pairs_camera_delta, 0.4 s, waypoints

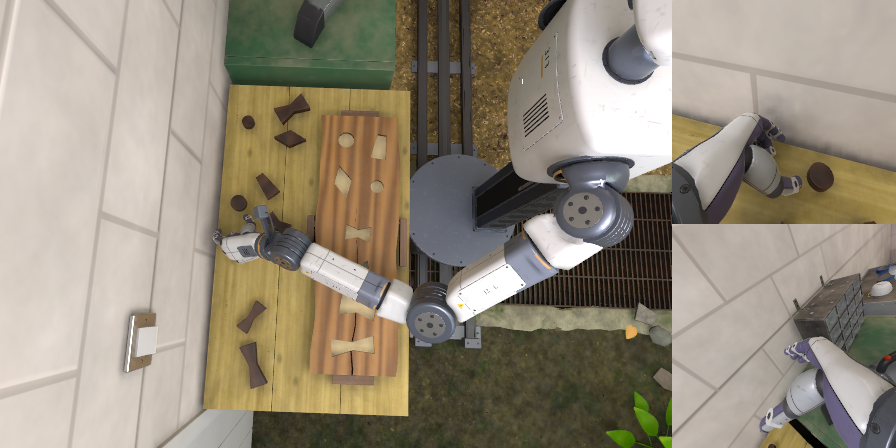R -34 -497 792, -83 41 38, -38 -91 15, 96, tips 15 -12 123, 21 106 124, 4 106 125, -13 107 122, -28 104 102. L -255 4 1092, -32 -45 83, 88 -47 9, 40, tips 15 -9 124, 15 -84 125, 6 -44 75, -10 -40 66, -22 -39 60. Base. Camera 1974, 1 -17 -98

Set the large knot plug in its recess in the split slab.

R: position x=+0 y=+0 z=+0 | L: position x=+0 y=-6 z=-12 rotation rx=+0.0 ry=+0.0 rz=-0.1 grip=+1 thumb thumb_x=+0 thumb_y=+0 thumb_z=+0 index index_x=+0 index_y=+0 index_z=+0 middle middle_x=+0 middle_y=+0 middle_z=-1 ring ring_x=-1 ring_y=+0 ring_z=+0 little little_x=+1 little_y=+0 little_z=+0 | base forward=+0 left=+0 turn_left=+0.0
